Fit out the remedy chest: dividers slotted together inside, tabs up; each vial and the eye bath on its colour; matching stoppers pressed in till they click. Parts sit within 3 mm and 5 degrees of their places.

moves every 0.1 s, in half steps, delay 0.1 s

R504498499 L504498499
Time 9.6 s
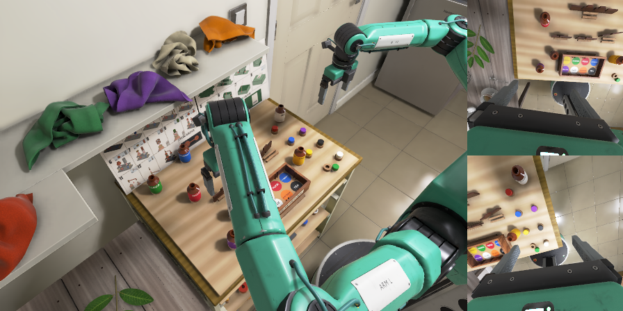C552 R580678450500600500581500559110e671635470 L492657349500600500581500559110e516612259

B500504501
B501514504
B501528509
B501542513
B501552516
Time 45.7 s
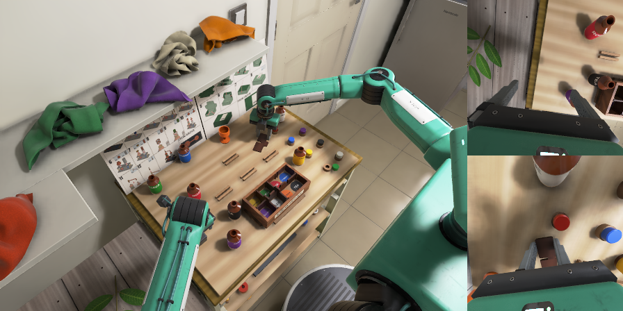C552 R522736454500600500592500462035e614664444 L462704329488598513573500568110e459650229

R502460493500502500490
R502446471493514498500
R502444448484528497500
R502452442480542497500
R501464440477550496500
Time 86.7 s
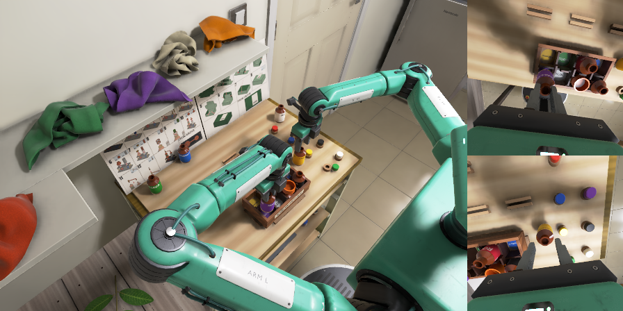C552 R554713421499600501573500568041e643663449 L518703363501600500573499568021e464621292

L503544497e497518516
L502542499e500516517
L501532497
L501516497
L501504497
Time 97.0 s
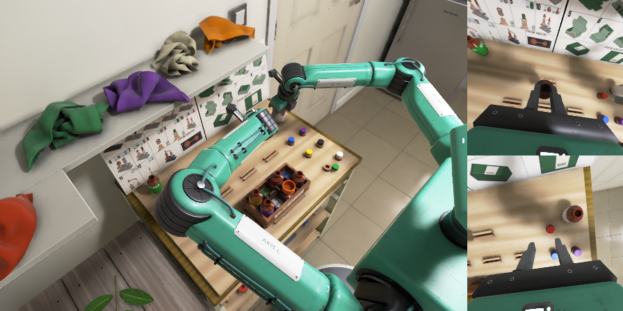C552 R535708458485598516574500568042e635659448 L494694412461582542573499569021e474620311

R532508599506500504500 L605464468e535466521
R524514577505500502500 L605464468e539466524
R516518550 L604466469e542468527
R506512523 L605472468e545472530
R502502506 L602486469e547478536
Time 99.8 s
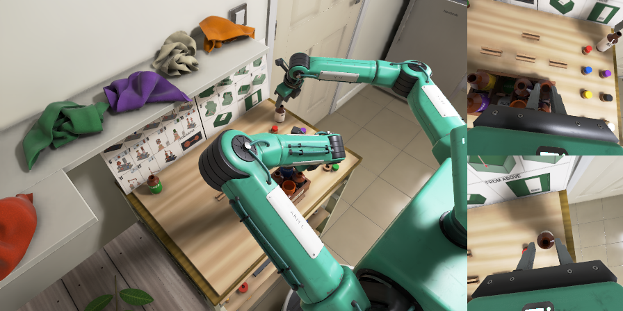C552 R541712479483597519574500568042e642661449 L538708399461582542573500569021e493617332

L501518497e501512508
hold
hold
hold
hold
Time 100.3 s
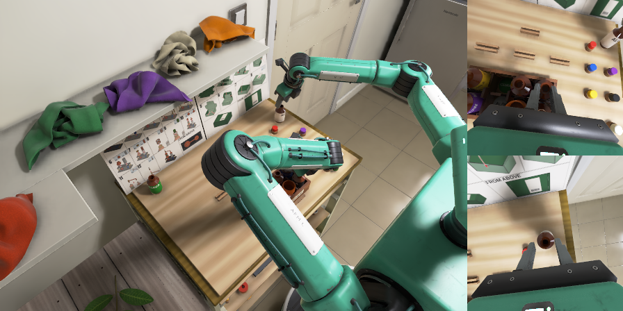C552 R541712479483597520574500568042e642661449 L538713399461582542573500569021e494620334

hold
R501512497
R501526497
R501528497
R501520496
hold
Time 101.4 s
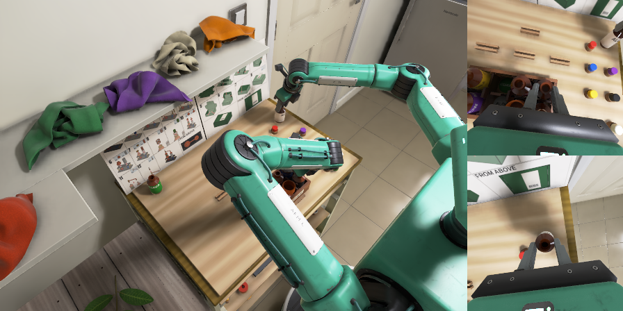C552 R541718479483597519574500568027e642664449 L538713399461582542573500569038e494620334

hold
R501484496 L499486498
R500464494 L499464496
R497442475 L479448495
R495428446e498466501 L449442493e466470448
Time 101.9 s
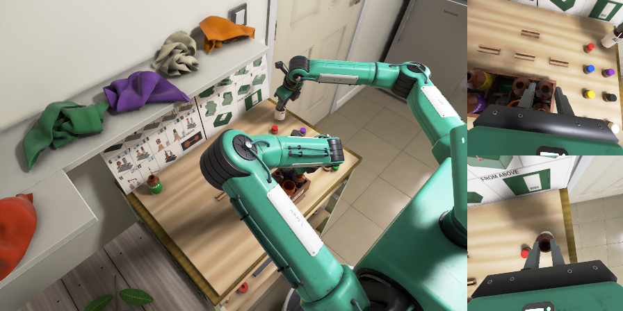C552 R541712478483597519574500568022e642661449 L537707399461582542573500569041e492617331

R490430419e496466499 L419454493e451478435
R485448401e491476499 L398476490e443496431
R486466392500500500500e485486499 L390498491e440512435
R486472390e480486499 L388506492e443516436
R487472390 L390506491e448518438
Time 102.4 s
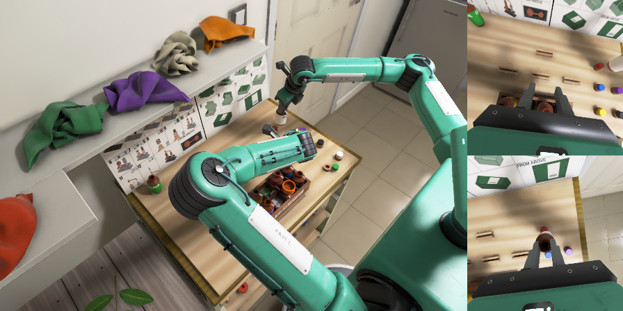C552 R539700456482596520574499568022e641655448 L514702398461582542573499568041e481614316

R487470388 L391506488e454518438
R487470388 L390506489
R487472388 L388506492
R485472388 L390506491
R485472388 L390506489e471522451
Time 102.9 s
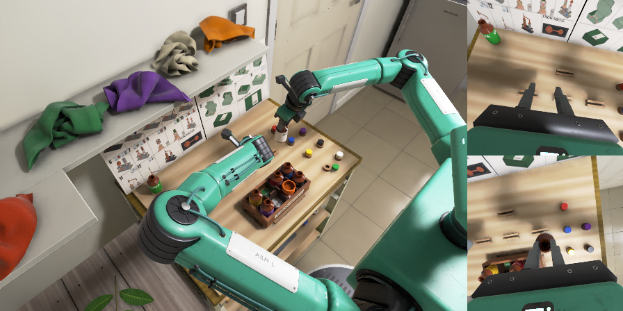C552 R535693426482596520574499568022e633651447 L484704396461582542573499568041e468619299

R487472390 L390504491e475524454
R489470389 L393504492e468544454
R487472390 L392506490e468554459
R486472390 L390506491e478538468
R487476390 L390504491e487524475
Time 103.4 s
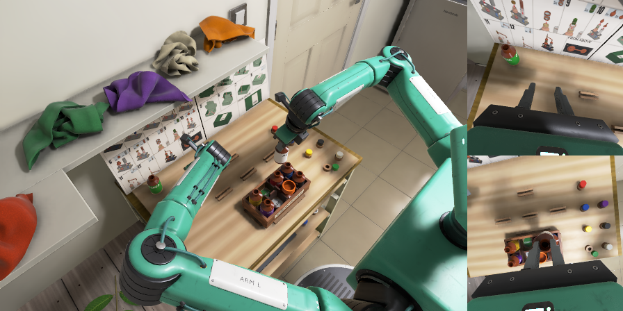C552 R531687397483596520574499568022e616644443 L455706393461582542573499569041e460628286

R490486391 L393504492500500500500
R492514403 L393506492
R494552426 L394508494
R496572455 L409514495
R499566479 L437518497e497518510
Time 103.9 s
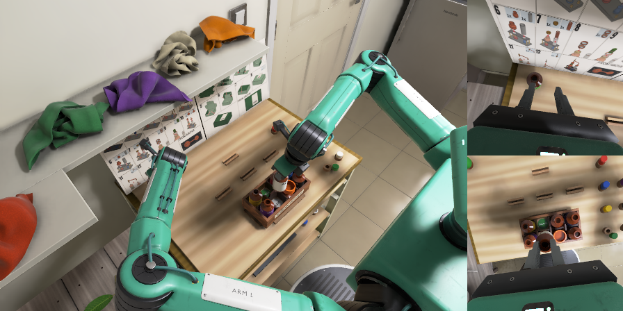C552 R528692373483596520574499568022e597642434 L425709391462582542573499568041e457635280

R504542494 L467514497e499512509
R506518498 L491502499
L501498497
hold
hold
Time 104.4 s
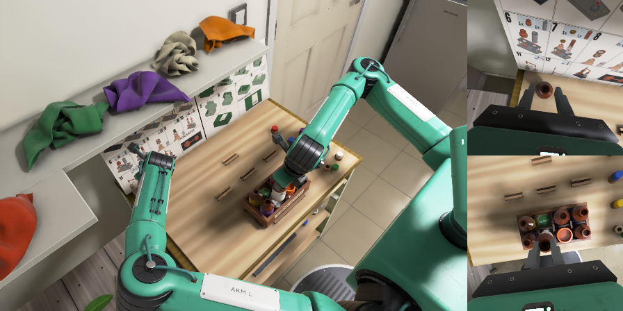C552 R528700371482596520574500568022e594647434 L418711391461582542573499568041e456638280

hold
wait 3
R504498501 L504496501
R505498502 L507496502
R505498502
hold
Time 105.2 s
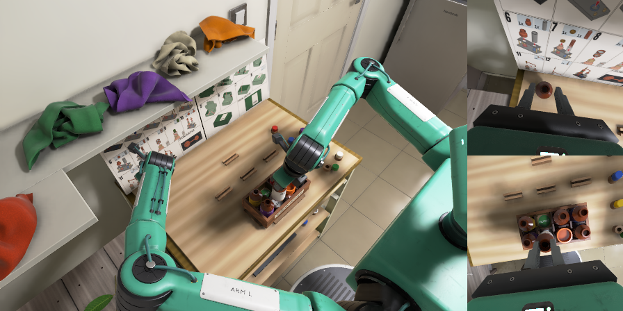C552 R528700371483596520574499568022e595647434 L419712391461582542573499569041e456638281

hold
R502510499
R503524501
R504536501 L503498501
R504540501
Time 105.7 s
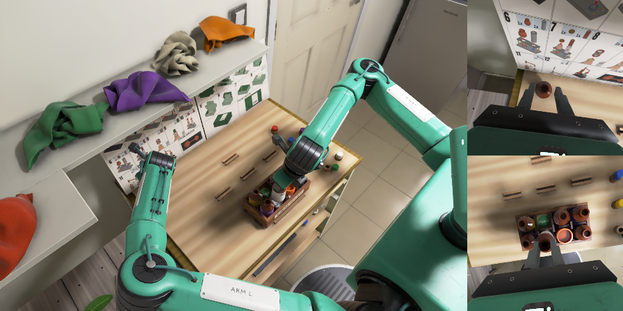C552 R528702372482596520574500568022e595649434 L419711391461582542573499569041e456638281

R502544499500500500500
R503544497
R504530499
R504516499
R502506499
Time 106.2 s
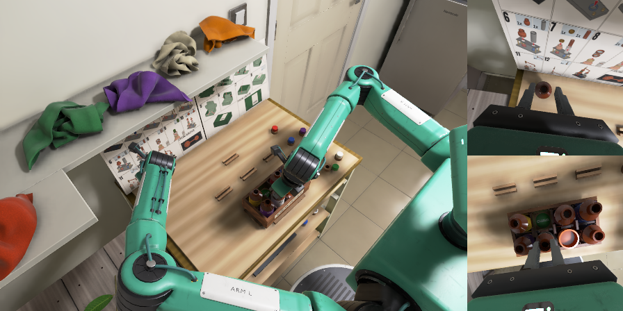C552 R528713372483597520574499568022e594655434 L419712391461582542573499569041e456638281

R502500499
hold
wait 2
L502512499
L502526499
L502528499
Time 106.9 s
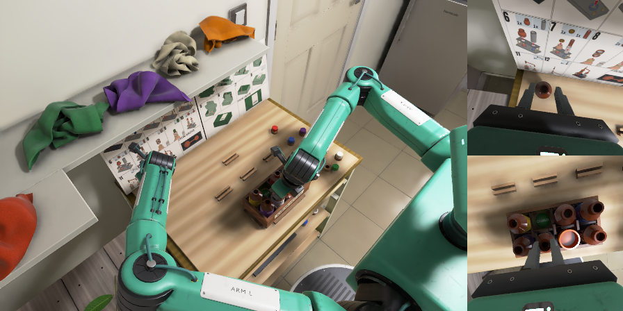C552 R528714372483596520574499568022e594656435 L419714391461582542573499569041e456640281

L503520501
hold
L504502499
hold
R502500499500500500519 L502498499500500500471
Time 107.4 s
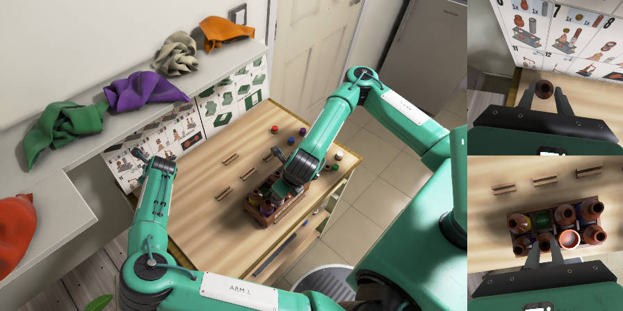C552 R528714372483596520574499568022e594656434 L419718391461582542573499569041e456641282

hold
hold
L504498499
hold
hold
R504488501 L504486499
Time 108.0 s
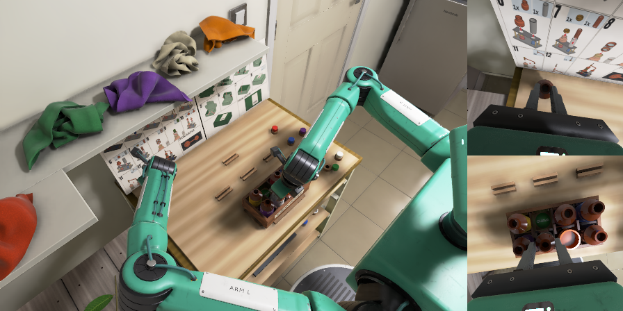C552 R528714372483597520574499568041e594656434 L419718391461582542573499569022e456641282

R504468501e504476501 L506466500
R510450511 L521444499e505474496
R524442532497500499500 L547430496e507460491
R542454557494500496500 L574432492e509458488
R553478576494500494500 L595450491e509464490
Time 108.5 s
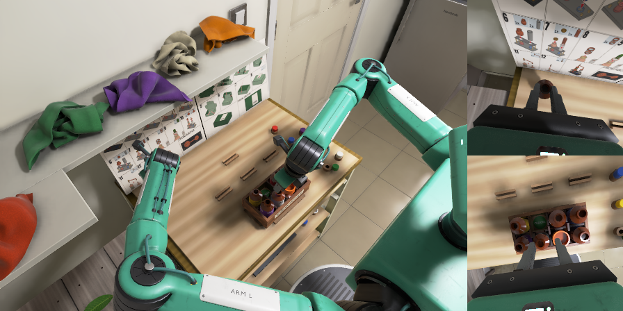C552 R533703378484597518573500568041e603649438 L427705390461582542573499569022e457633278

R559502585493500492500 L603466490e509470497
R559512587491500493500 L605474490e509472501
R559514587491500493500 L605474490e510472505
R559514585493500492500 L607474489e511476513
R559514585493502492500 L607474489e512474517
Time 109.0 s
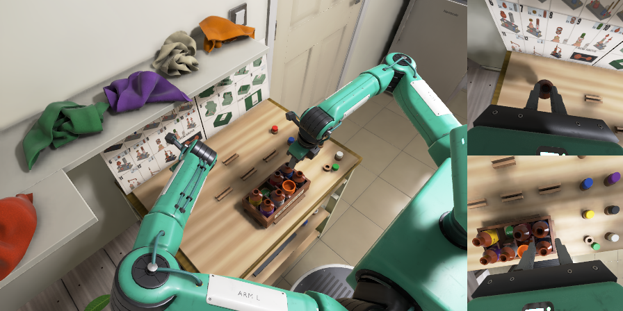C552 R546705399490599511573500568041e625652446 L452698388461582542573499569022e459626277

R557512586493502492500 L605476490e515472522
R557518586493500492500 L605476490e518472525
R555526582494500494500 L605476490e520472531
R549542571494500494500 L604476488e523468534
R539564554494500494500 L604474488
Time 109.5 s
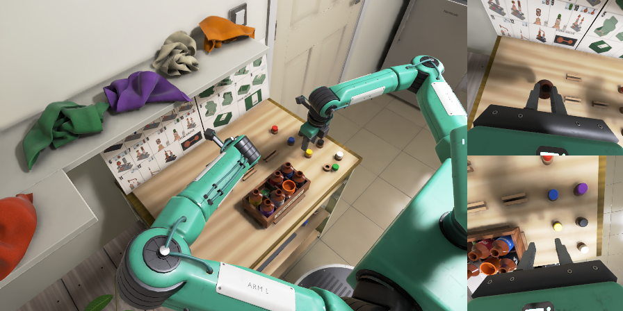C552 R562713423497600503574500568041e653658448 L482691385461582542573499569022e465616284

R526572535495500493500 L604474488
R512560517 L604476488
R503536503 L604476488e537466550
R501514497 L604478488e543464553
L590500489e537478555
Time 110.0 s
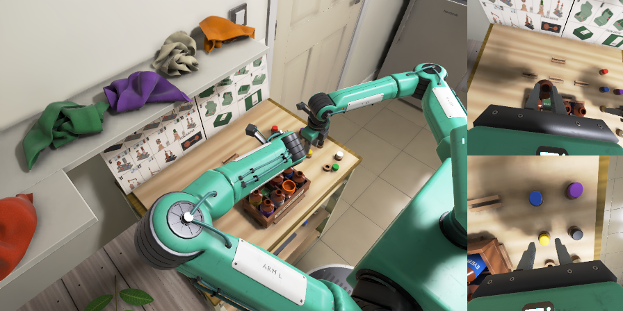C552 R565726428500600501574500568041e656664448 L507686383461582542573500569022e471609293

L565544491e522508560
L534566494e507528555
L513562495e499532539
L502540495e497522520
L501516496
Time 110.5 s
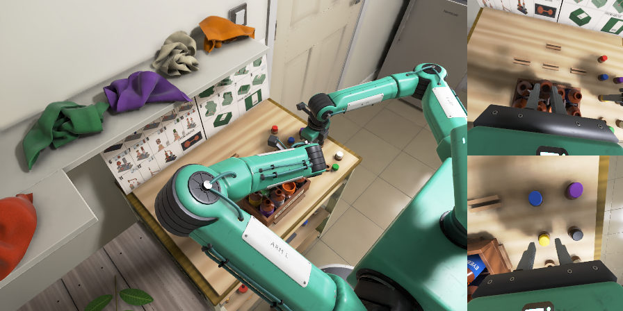C552 R565726429500600501574499568041e656664448 L519698382461582542573500568022e477611307

hold
hold
hold
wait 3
R499498496 L497498497
R496498495 L496498495
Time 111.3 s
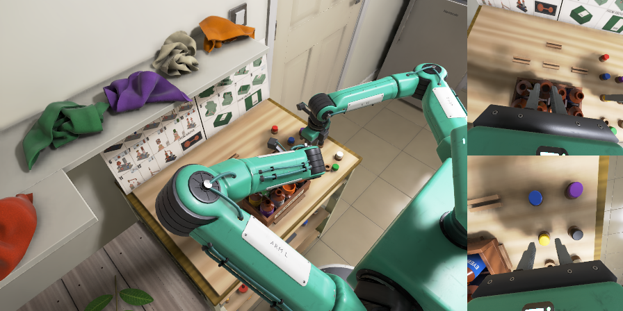C552 R565726428500600501574500568041e656664448 L519699382461582542573500568022e477611307

hold
hold
hold
L501510497
L501524497
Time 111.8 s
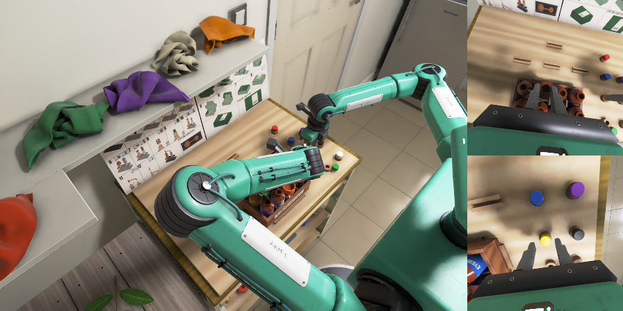C552 R565726428500600501574499568041e656664448 L519699381461582542573500568022e476611307

L501536496
L501540496
R501498497 L502544495e497526522
L503542497e500526523
L501530497e497520516
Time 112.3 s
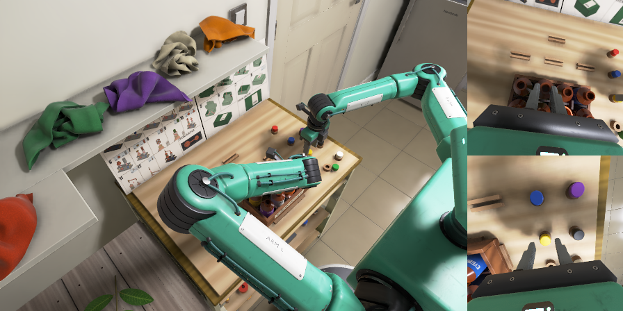C552 R565726428500600501574499568041e656664448 L519710381461582542573500569022e475617311

L499518498e496514508
hold
L501500497
hold
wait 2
R499514498
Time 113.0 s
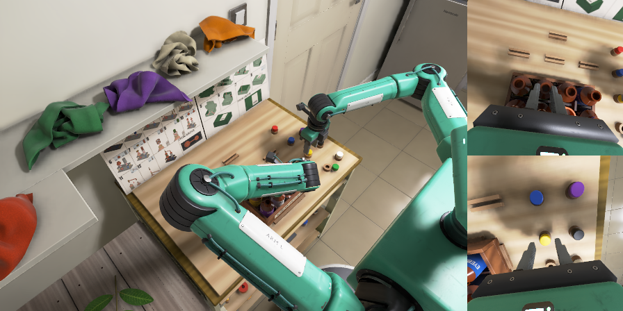C552 R565726428500600501574499568041e656664448 L519713381461582542573500569022e475620314

R500528500
R502530499
R501522497
R501512497
hold
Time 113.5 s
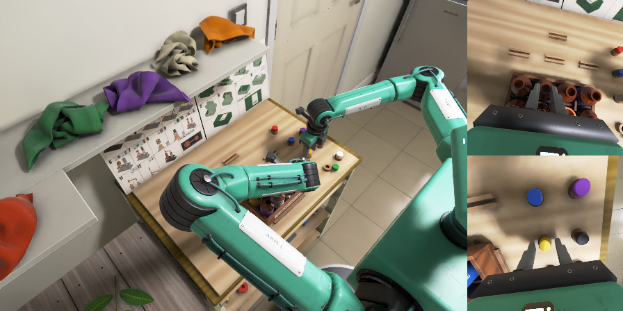C552 R565732428500600501574500568041e655667448 L519713381461582542573500569022e475620314

hold
R499498498500500500471 L501500497499500498519
hold
hold
hold
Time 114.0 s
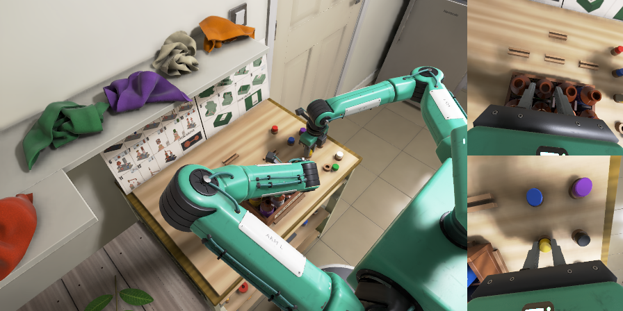C552 R565732428500600501574500568024e655667448 L519713381461582542573499569041e475620314

R501494497 L499494498
R501478497 L499478496501500502500
R499456498 L497458492501500502539
R495430493 L485440471496500495500
R489412487 L472436446490500489500e473464408
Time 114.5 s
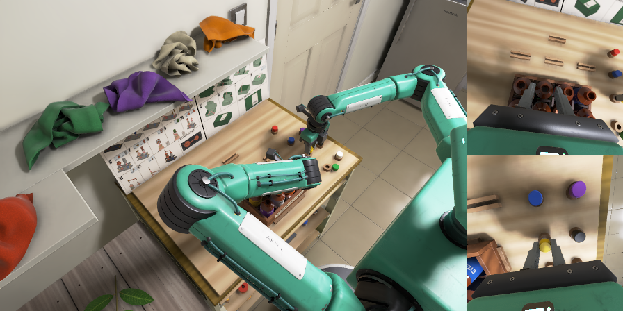C552 R565726428500600501574500568024e656665448 L519708381461582542573500568052e475617312

R475406471 L459452421484500485500e463476386
R461414457 L451474405479500482500e457498375
R445440441e424468502 L447488400478500480500e455516370
R432464431e408476499 L447492400478500480500e464524371
R426480425e402486495 L447494400478500480500
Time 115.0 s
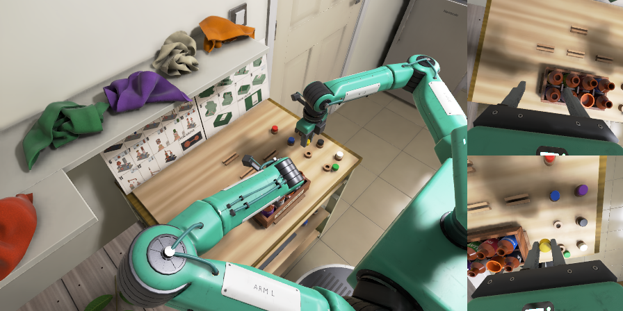C552 R553706416500600501574499568024e640655448 L505698356477594526573499568080e464615274

R425488423e398490488 L448494398478500480500
R426488425 L448492398476498481500
R428488424 L448492400476498481500
R428488424 L447492402478500480500
R428490424 L451492405479500484500e507548402
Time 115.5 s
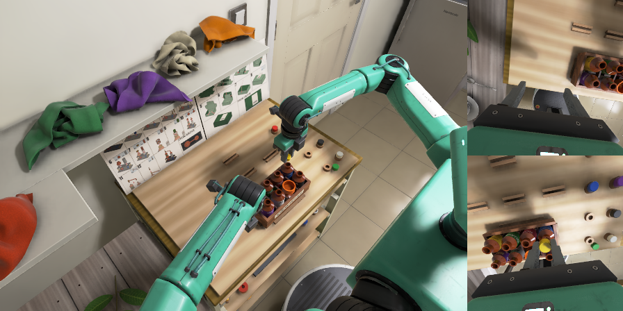C552 R535703398500600501574499568024e618653445 L493697332493599508573499568080e461624247

R428490424 L461494423486500490500e511536424
R428490426 L474494446492498496500
R429494428 L485496471
R433502433 L497498491498500501500
R452516449
